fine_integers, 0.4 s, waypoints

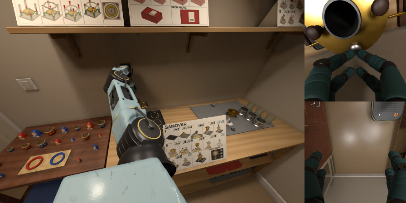R 330 -477 1268, 0 0 -100, 0 100 0, 112, tips 19 -66 131, 19 66 131, -19 66 131, -19 -66 131. L 47 834 1076, 5 14 -99, -94 35 0, 2, tips 19 10 131, 19 -8 131, -19 -9 131, -19 9 131. Base. Head 78 36. Camera 69 87 1517, 17 79 -59, 98 -21 0
32974,-47697,126759,-18,-31405,-7,11170,1856,-6586,13115,1857,6571,13121,-1857,6571,13121,-1857,-6571,13121,4740,83413,107583,-17189,24784,1244,228,1868,1001,13118,1857,-847,13068,-1857,-869,13101,-1857,940,13098,0,0,0,13622,6254

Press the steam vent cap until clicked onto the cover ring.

32933,-47893,126759,-17,-31409,-19,11170,1856,-6583,13117,1857,6567,13123,-1857,6567,13123,-1857,-6567,13123,4699,83218,106383,-17056,24852,1255,316,1868,980,13120,1857,-926,13099,-1857,-938,13129,-1857,1029,13124,24,1,0,13512,6249
